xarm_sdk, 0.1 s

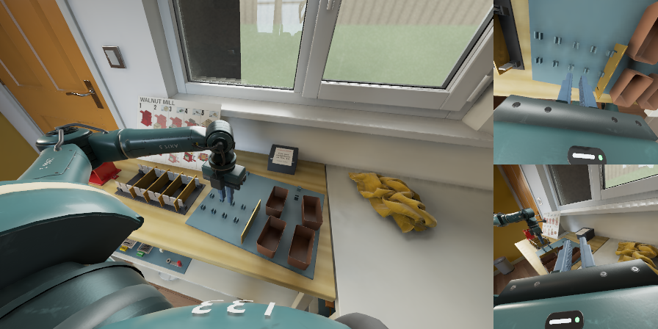R 428 -238 1062, 49 87 0, 87 -49 0, 16. L 381 283 906, 1 0 -100, 12 -99 0, 14. Base. Head 31 39. Camera 103 44 1324, 67 40 -63, 51 -86 0
right.set_servo_cartesian([427.9, -238.4, 1061.8, -34.1, -89.7, -85.4])
right.set_gripper_position(127)
left.set_servo_cartesian([381.1, 282.9, 905.7, -180.0, -0.3, 7.1])
left.set_gripper_position(112)
base.move(0.0, 0.0, 0.0)
head.move(31.0, 39.0)

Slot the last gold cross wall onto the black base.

right.set_servo_cartesian([428.1, -238.7, 1061.3, -34.8, -89.7, -84.7])
left.set_servo_cartesian([388.3, 230.1, 903.7, -180.0, -0.3, 6.1])
head.move(30.9, 39.0)
